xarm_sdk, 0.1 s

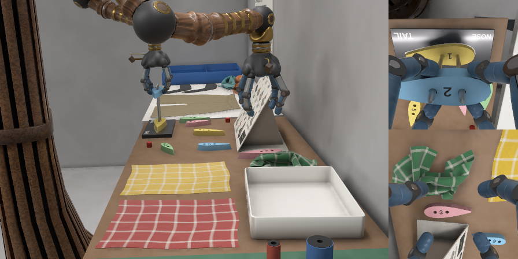R 650 -339 210, 0 0 -100, -50 87 0, 100, tips 0 -60 179, 60 0 179, 0 60 179, -60 0 179. L 464 341 185, 0 0 -100, -44 90 0, 63, tips 0 41 178, 41 1 178, -1 -41 177, -42 0 178. Base. Camera 3 -1629 522, 29 92 -26, 95 -31 -4
right.set_servo_cartesian([650.1, -338.9, 209.6, 179.9, 0.2, -150.2])
right.set_gripper_position(435)
right.move_thumb(0.0, -60.1, 178.7)
right.move_index(59.5, 0.0, 178.8)
right.move_middle(0.0, 59.6, 178.8)
right.move_ring(-59.5, 0.0, 178.8)
left.set_servo_cartesian([464.0, 341.4, 185.2, -179.8, 0.1, -154.1])
left.set_gripper_position(273)
left.move_thumb(0.0, 41.1, 177.6)
left.move_index(41.4, 0.9, 177.9)
left.move_middle(-1.4, -41.1, 177.5)
left.move_ring(-41.9, -0.2, 177.8)
base.move(0.0, 0.0, 0.0)

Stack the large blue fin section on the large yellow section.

right.set_servo_cartesian([650.1, -338.7, 209.6, 179.8, 0.3, -150.2])
right.set_gripper_position(437)
right.move_thumb(0.0, -60.7, 178.6)
right.move_index(60.1, 0.0, 178.9)
right.move_middle(0.0, 60.1, 178.9)
right.move_ring(-60.1, 0.0, 178.9)
left.set_servo_cartesian([464.1, 341.6, 179.4, -179.8, 0.2, -154.1])
left.set_gripper_position(206)
left.move_thumb(0.0, 28.4, 172.5)
left.move_index(21.3, -10.9, 168.9)
left.move_middle(11.5, -24.0, 170.4)
left.move_ring(-21.9, 11.7, 168.8)
